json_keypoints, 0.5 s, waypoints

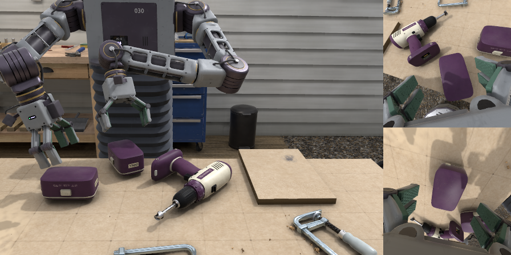R 717 -98 947, 1 33 -94, -100 4 0, 112. L 547 41 956, 51 26 -82, 51 -86 5, 112. Camera 1510 198 1324, -93 3 -36, 3 100 2
{"right": {"points": [715.3, -138.0, 1059.9, 783.0, -101.2, 946.7, 651.1, -95.3, 946.7]}, "left": {"points": [485.1, 10.1, 1054.3, 580.0, -15.9, 959.1, 513.1, 97.8, 952.8]}}

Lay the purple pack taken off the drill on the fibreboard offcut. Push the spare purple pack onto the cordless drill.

{"right": {"points": [722.8, -144.3, 1057.7, 789.7, -105.1, 944.8, 657.7, -104.7, 943.9]}, "left": {"points": [456.2, -37.5, 1041.3, 556.1, -60.0, 950.4, 494.8, 56.9, 949.9]}}
